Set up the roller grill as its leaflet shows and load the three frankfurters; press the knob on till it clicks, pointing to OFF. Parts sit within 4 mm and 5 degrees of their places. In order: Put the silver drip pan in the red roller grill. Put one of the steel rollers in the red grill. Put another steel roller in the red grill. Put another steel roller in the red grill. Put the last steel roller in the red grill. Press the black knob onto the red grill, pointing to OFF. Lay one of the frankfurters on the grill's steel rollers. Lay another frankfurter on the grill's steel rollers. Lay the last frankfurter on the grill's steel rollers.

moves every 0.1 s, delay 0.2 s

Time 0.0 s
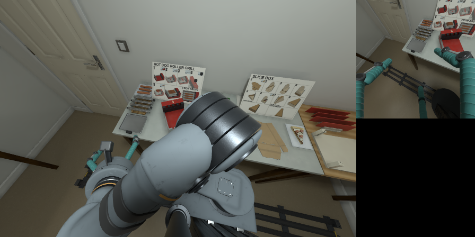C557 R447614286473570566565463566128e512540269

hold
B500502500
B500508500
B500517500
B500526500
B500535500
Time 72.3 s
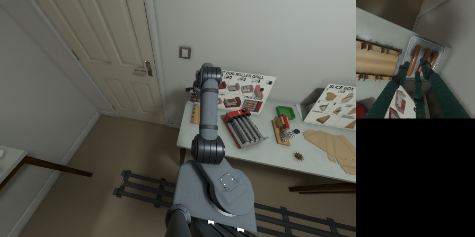C557 R541689423505596529422486561037e532584353

hold
hold
hold
R503507501
R504515503500501500500
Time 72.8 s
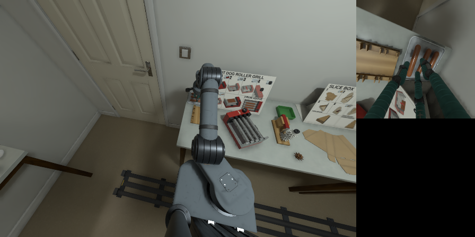C557 R541689423505596529422485561037e532584353

R504517504
R502515503
R501512503
R500509502500500500500
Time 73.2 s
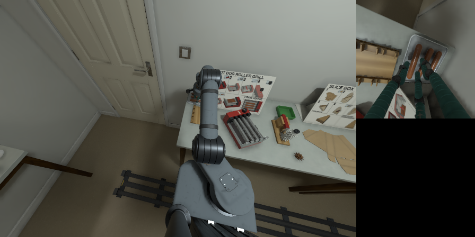C557 R542695424505596529423485562037e533589355

R501505502
R501503500
hold
R500500500
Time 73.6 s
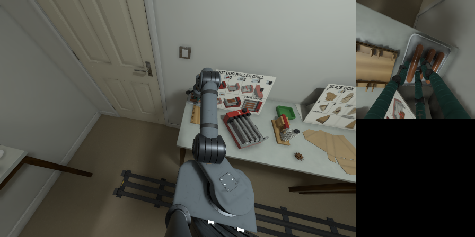C557 R543698425505596529423486562037e534592357

hold
R500500500500500500490
R500500500500500500488
hold
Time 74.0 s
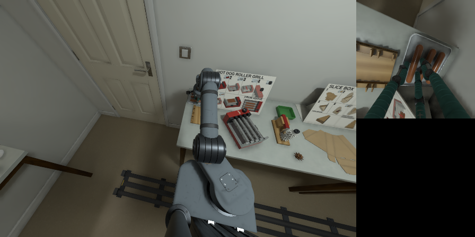C557 R543698425505596529423486562037e534592357

hold
hold
hold
hold
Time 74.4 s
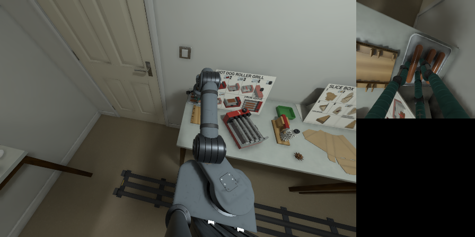C557 R543698425505596529423485562032e534592357

hold
hold
R500500500500500500492
hold
hold
